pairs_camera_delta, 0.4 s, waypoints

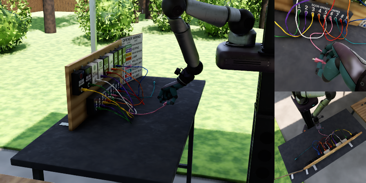R 141 69 1701, -18 98 2, -77 -15 62, 1, tips 18 35 106, 20 56 108, 6 45 62, -10 43 55, -22 42 50. Base. Camera 645, 0 -95 -31

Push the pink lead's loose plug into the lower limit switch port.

position x=+15 y=-62 z=+94 rotation rx=-0.4 ry=+12.2 rz=+2.9 grip=-1 thumb thumb_x=+1 thumb_y=+7 thumb_z=-3 index index_x=+1 index_y=-7 index_z=-4 middle middle_x=+0 middle_y=-1 middle_z=+1 ring ring_x=+0 ring_y=+0 ring_z=+0 little little_x=+0 little_y=+0 little_z=+1
